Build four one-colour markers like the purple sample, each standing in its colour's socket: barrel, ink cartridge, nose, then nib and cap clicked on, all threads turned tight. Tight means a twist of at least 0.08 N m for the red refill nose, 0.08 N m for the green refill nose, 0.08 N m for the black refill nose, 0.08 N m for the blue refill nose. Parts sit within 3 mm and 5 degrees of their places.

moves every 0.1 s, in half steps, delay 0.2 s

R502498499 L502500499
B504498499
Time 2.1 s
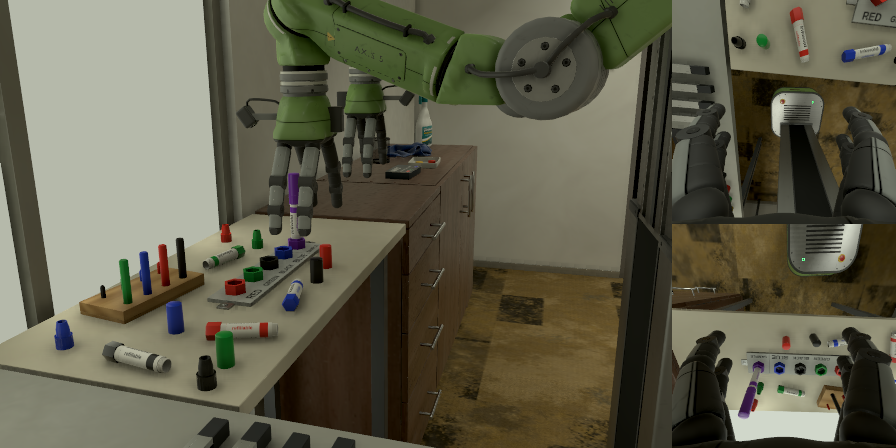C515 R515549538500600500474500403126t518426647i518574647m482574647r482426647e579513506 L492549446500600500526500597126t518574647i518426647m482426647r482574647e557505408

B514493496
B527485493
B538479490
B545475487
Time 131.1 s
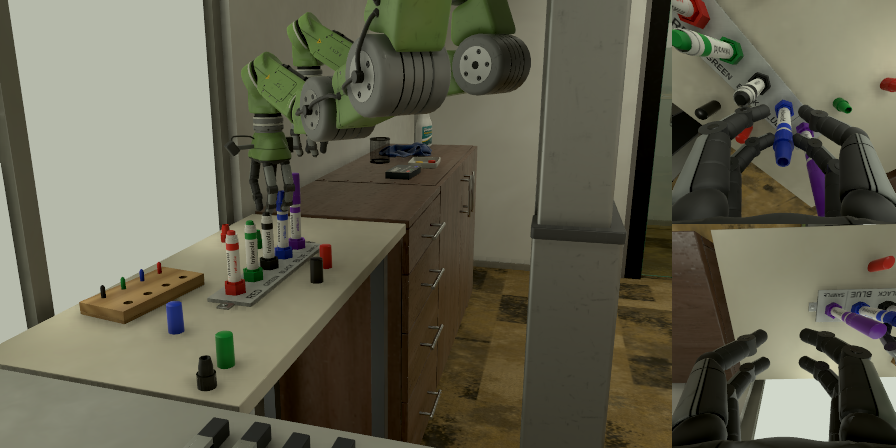C515 R486550603500600500467500405035t518474647i518526646m482526646r482474646e538511551 L468571553500600500456500590031t519523647i518476646m482483645r482517645e502518484

L501498502500536500500
L503498501502530499500
L504498500502522499500
L503498498500512500500
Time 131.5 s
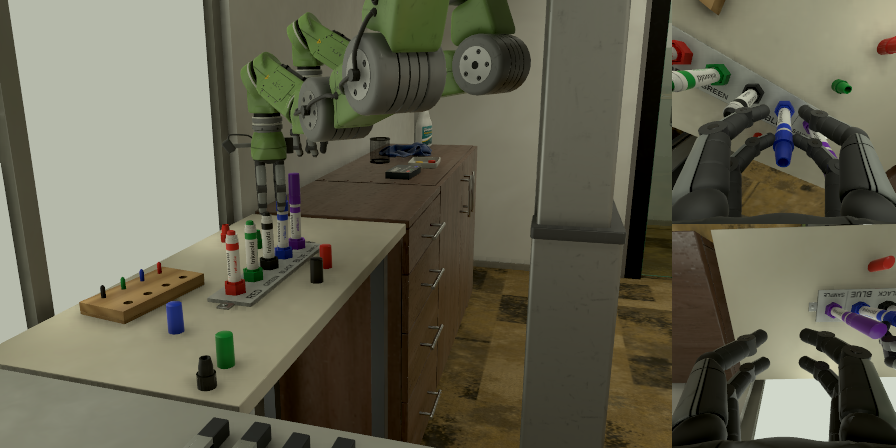C515 R486550603500600500467500405035t518474647i518526646m482526646r482474646e538511551 L467571554500600499487501599031t519523647i518476646m482483645r482517645e502519486

hold
L502498496500502500500
hold
Lt500501499i500499500m500497499r500503499
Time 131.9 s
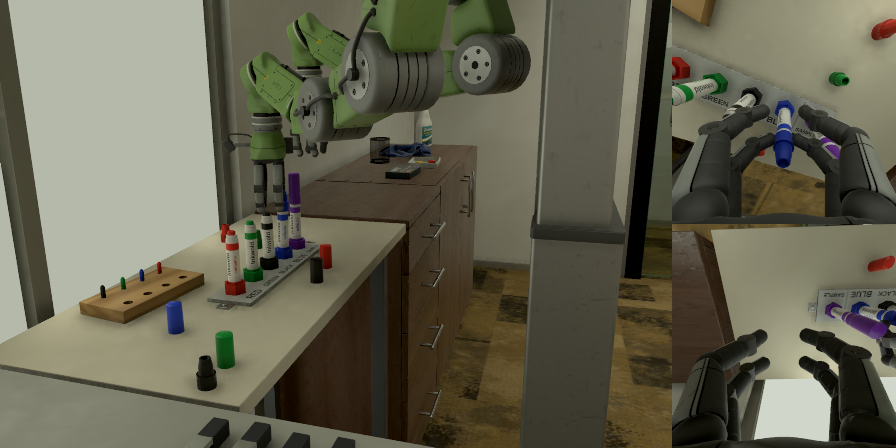C515 R486550603500600500467500405035t518474647i518526646m482526646r482474646e539511551 L467571555500600500497500600031t519523647i518476646m482484645r482516645e502519486

Lm500489498r500512499
Lt500501500m500491498r500511499
Lm500488499r500512499
Lm500496502r500503501
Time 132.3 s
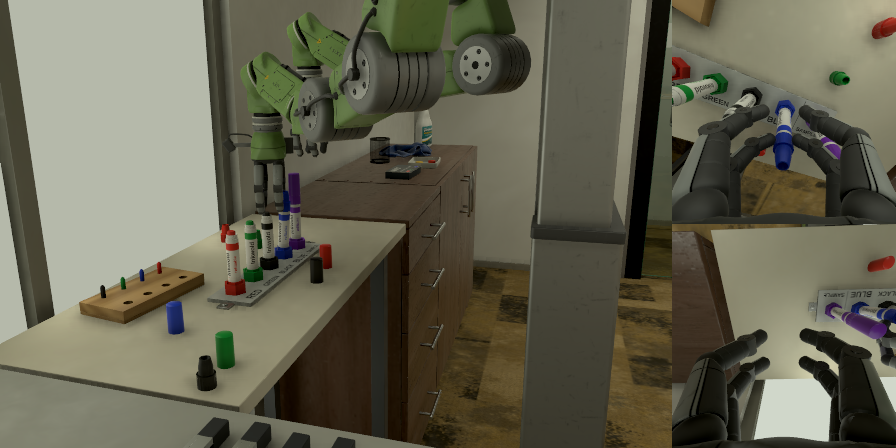C515 R486550603500600500467500405035t518474647i518526646m482526646r482474646e538511551 L467571554500600500498500600033t519524646i518476646m482481644r482519644e502519486

Lm500500503r500498502
Lm500503503r500496503
hold
Lm500502501r500498501
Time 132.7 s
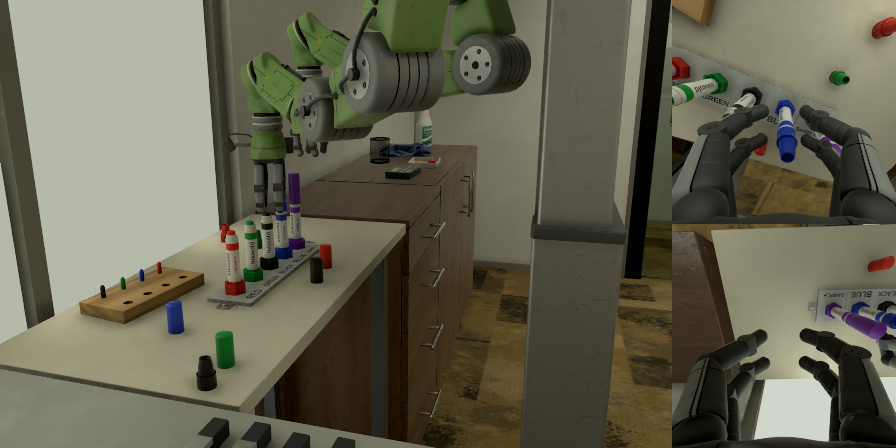C515 R486550603500600500467500405035t518474647i518526646m482526646r482474646e538511551 L467571554500600500498500600033t519524647i518475646m482472645r482528645e502519486

hold
hold
hold
hold
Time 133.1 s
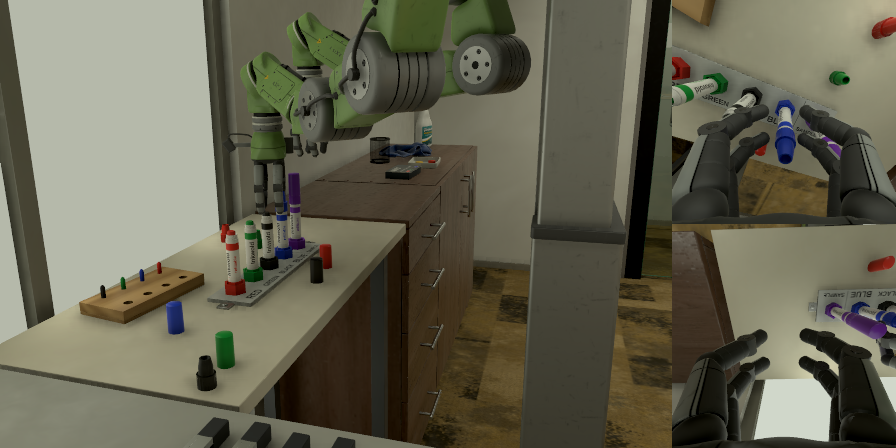C515 R486550603500600500467500405035t518474647i518526646m482526646r482474646e538511551 L467571554500600500498500600033t519524647i518475646m482475646r482525647e502519486

Rt500505500i500495500m500495500r500505500 L503484498t500499500i500501500m500501500r500499500
L503468498
Rt500505500 L501454497
Rt500504499i500494499m500494499r500506499 L499446494
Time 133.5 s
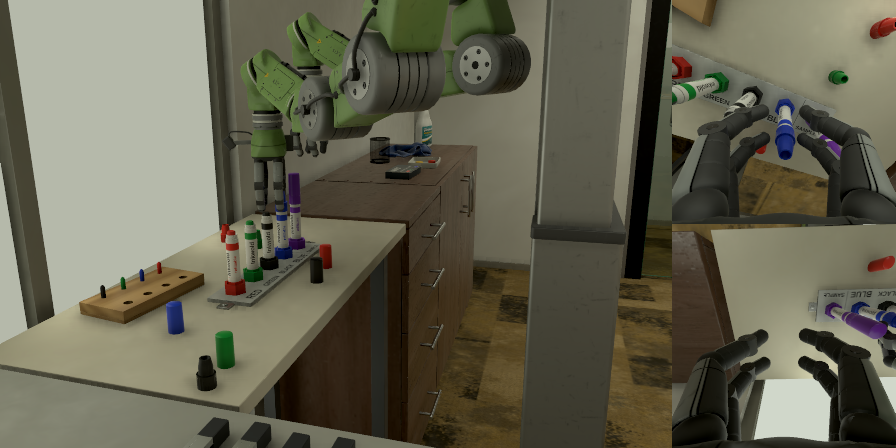C515 R486550603500600500467500405031t518477647i518524646m482524646r482476646e538511551 L467569555500600500498500600033t519524647i518476646m482476646r482524647e502518486

Rt500512496i500483494m500483494r500517494 L495454480500496500500
R500498496t500499500i500500501m500500501r500500501 L489468458500490500500
R490500487500498500500i500504502m500504502r500496502 L479478429500472500500
R477506477500492500500t500494502 L471482403500454500500
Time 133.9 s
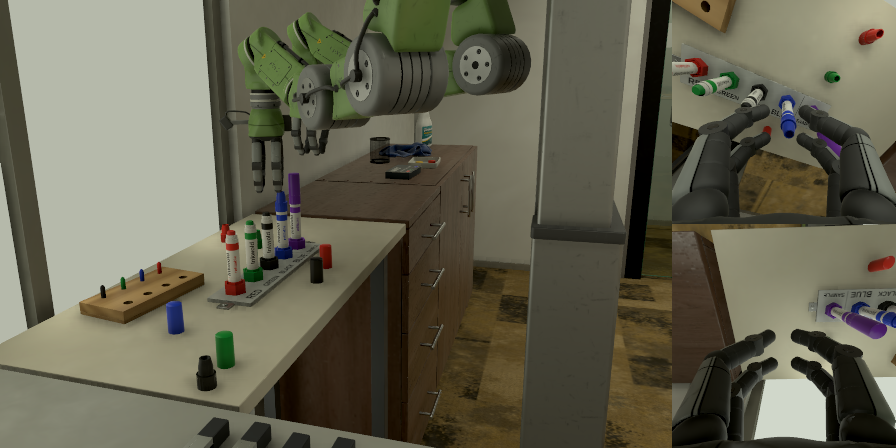C515 R486550603500600500467500405010t518486644i518512644m482512644r482488644e538511551 L466559552500600500495500600032t519523647i518476646m482476646r482524647e501514486

R453516460501472502500 L464486389499440498500
R432528445501450502500 L463488383499430498500
R419540434502436499500i500501500m500501500r500499500 L462490381497426499500
R415550432500430500500 L462490381497426499500
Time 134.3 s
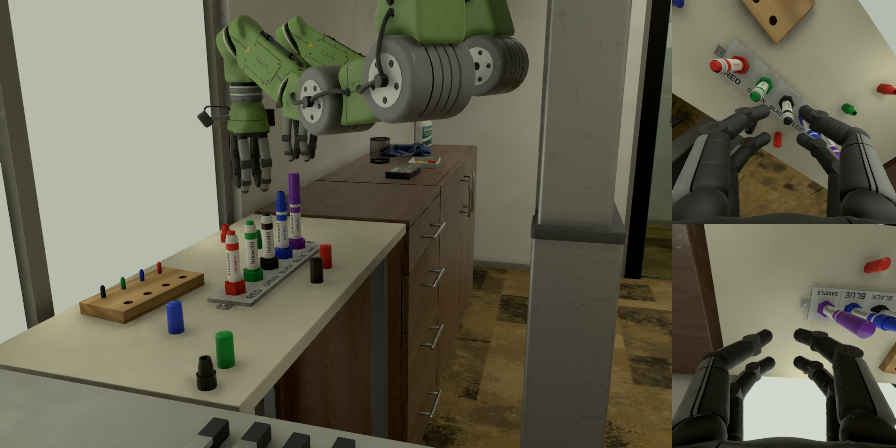C515 R478553597500600500482500402023t518480646i518519647m482519647r482481647e536512551 L460555531500600501459499591032t519523647i518476646m482476646r482524647e503515472

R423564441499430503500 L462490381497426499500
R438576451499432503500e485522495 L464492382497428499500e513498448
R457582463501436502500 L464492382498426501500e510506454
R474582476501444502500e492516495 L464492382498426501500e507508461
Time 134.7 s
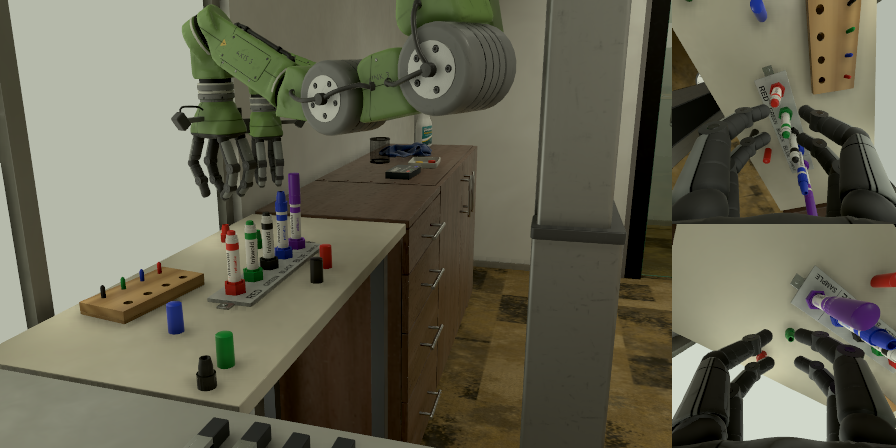C515 R461566584501600500533499406024t518480646i518520647m482520647r482480647e528517549 L451553505500600501417500556032t519523647i518476646m482476646r482524647e506513457

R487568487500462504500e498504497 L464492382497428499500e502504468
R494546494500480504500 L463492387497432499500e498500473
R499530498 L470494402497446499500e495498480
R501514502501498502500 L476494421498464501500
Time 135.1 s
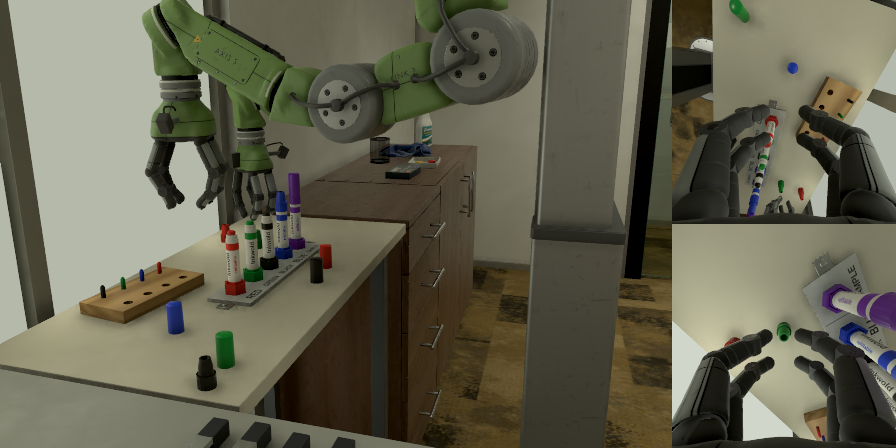C515 R455582579501600500564500423024t518480646i518520647m482520647r482480647e525519547 L443551480500600501400500505032t519523647i518476646m482476646r482524647e508514448

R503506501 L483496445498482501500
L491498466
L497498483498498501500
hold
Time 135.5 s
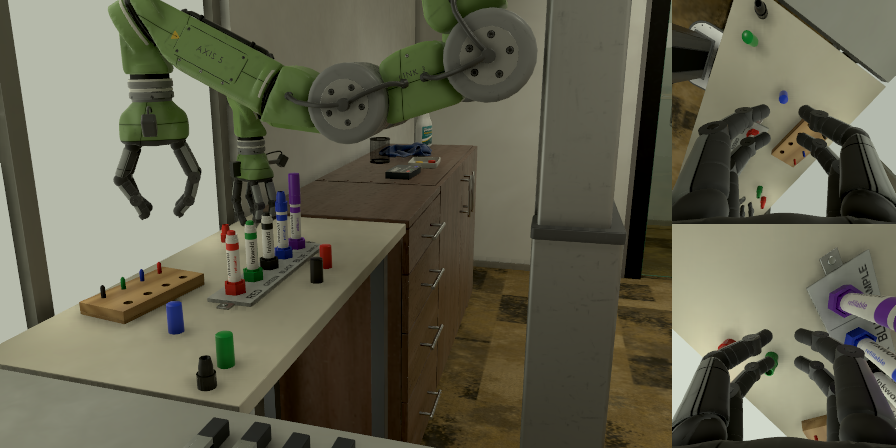C515 R455585579500600500565500424024t518480646i518520647m482520647r482480647e526521547 L438550465500600500402500482032t519523647i518476646m482476646r482524647e508514444

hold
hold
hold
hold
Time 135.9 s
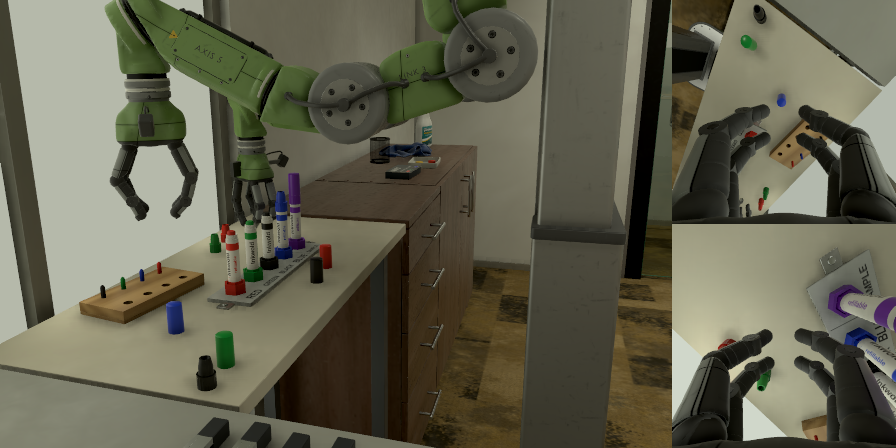C515 R455585579500600500565500424024t518480646i518520647m482520647r482480647e526521547 L437550463500600500402500481032t519523647i518476646m482476646r482524647e508514444

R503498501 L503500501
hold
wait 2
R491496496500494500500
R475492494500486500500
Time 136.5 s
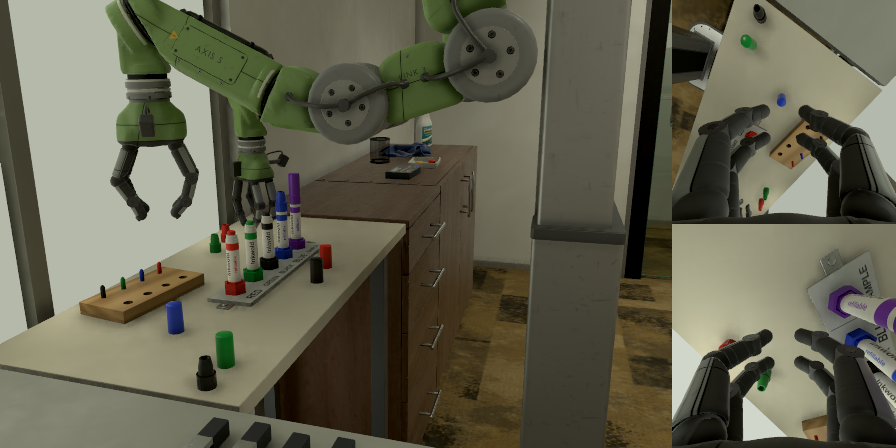C515 R455585579500600500565500424024t518480646i518520647m482520647r482480647e526521547 L437550464500600500402500481032t519523647i518476646m482476646r482524647e508514444

R451488487500468500500
R430490481500450500500
R427494478500446500500
R433498482500450500500
